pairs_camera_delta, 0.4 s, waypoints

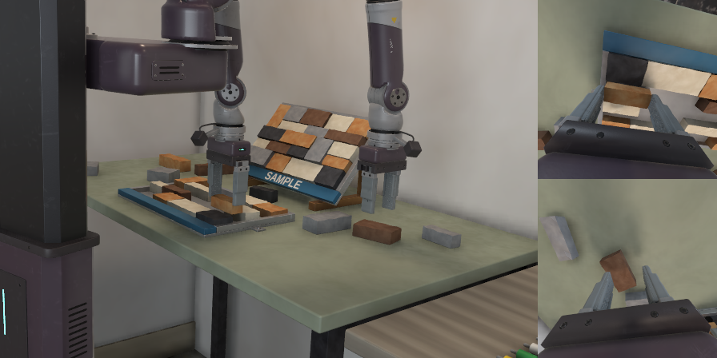R 224 53 1355, -5 98 22, -78 10 -62, 52. L -90 35 1425, -5 98 21, -63 -20 75, 78. Base. Camera 413, 5 -98 -22

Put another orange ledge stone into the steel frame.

L: position x=+1 y=+1 z=+1 grip=-21 | base forward=+0 left=+0 turn_left=+0.0
